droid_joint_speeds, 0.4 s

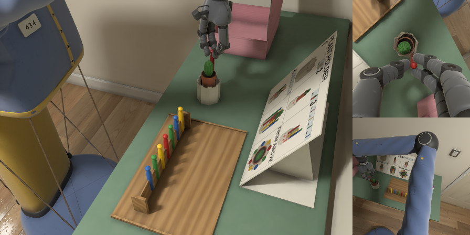R joints 118 3 -110 104 -68 26 56, 629 163 172, -5 -4 -100, -69 72 0, 1, tips 0 -13 177, 15 12 178, -15 10 178. Torso joints 613. Camera 790 -773 806, -22 68 -70, 97 26 -5

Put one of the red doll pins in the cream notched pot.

[-0.03, -0.01, -0.02, -0.01, 0.00, -0.01, -0.01, 1.00, 0.000, 0.000, 0.000, 0.000, 0.000, 0.000, 0.000, 0.000, 0.000, 0.000]
